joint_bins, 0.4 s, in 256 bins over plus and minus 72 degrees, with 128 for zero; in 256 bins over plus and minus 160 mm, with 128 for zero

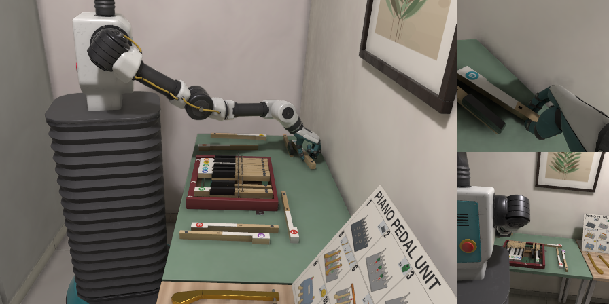R joints 51 -10 36 -16 -48 15, 706 -132 21, 4 -1 -100, 100 -5 4, 14, tips 15 32 124, 24 61 126, 7 61 126, -10 40 61, -21 40 56. Torso joints 354. Base. Camera 139 -1417 665, 18 89 -42, 98 -19 2

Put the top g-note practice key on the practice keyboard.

127 127 147 130 111 123 0 128 128 128 128 128 128 128 128 128 128 128 126 128 128 127 128 128 128 128
